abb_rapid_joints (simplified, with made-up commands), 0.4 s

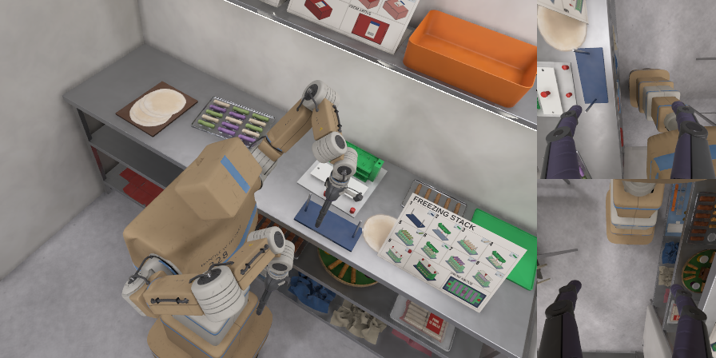R joints 136 -2 -103 106 -61 39 113, 282 -39 242, 0 0 -100, 0 100 0, 126, tips 0 -74 146, 0 74 147. L joints 160 35 -124 116 -78 52 -110, 298 275 334, 0 0 -100, 0 -100 0, 126, tips 0 75 146, 0 -74 147. Torso joints 533. Base. Camera 443 -524 1414, -27 57 -78, 85 53 9
T_ROB_R: MoveAbsJ [136.3,-1.9,-102.7,106.4,-61.5,39.3,113.3], v10, fine, tool0;
T_ROB_R: g_MoveTo 126.1;
T_ROB_R: Set_thumb [0.0,-74.4,146.1];
T_ROB_R: Set_index [0.0,73.6,146.7];
T_ROB_L: MoveAbsJ [159.7,34.6,-124.3,116.4,-77.5,52.4,-109.7], v10, fine, tool0;
T_ROB_L: g_MoveTo 126.1;
T_ROB_L: Set_thumb [0.0,74.6,146.0];
T_ROB_L: Set_index [0.0,-74.0,146.6];
Set_torso [532.6];
Set_base [0.0,0.0,0.0];

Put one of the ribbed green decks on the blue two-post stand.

T_ROB_R: MoveAbsJ [136.2,-0.9,-102.7,107.4,-61.4,39.0,113.3], v200, fine, tool0;
T_ROB_L: MoveAbsJ [159.5,33.8,-123.7,116.3,-77.3,52.7,-108.8], v200, fine, tool0;
Set_base [0.1,56.5,-0.1];
